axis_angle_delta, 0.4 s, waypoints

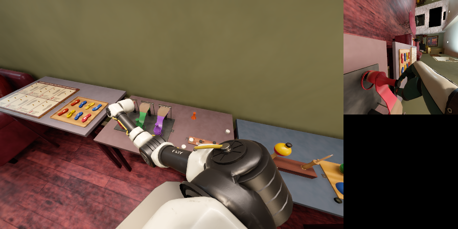R 716 -182 165, 56 -35 -75, 50 86 -3, 8, tips 16 31 125, 15 64 126, 7 45 62, -11 43 56, -22 41 51. Base. Head -44 46. Camera 52 -59 758, 49 -48 -73, -69 -72 0

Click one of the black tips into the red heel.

position: 0.0 0.0 -0.1; rotation: 0.06 -0.99 0.08 0.3; gripper: 2.9; thumb: 0.0 -1.9 -0.1; index: 0.0 1.8 -0.1; middle: 0.0 -0.1 0.5; ring: 0.0 -0.2 0.4; little: 0.1 -0.1 0.4
base: 0.0 0.0 0.0
head: 0.1 0.0
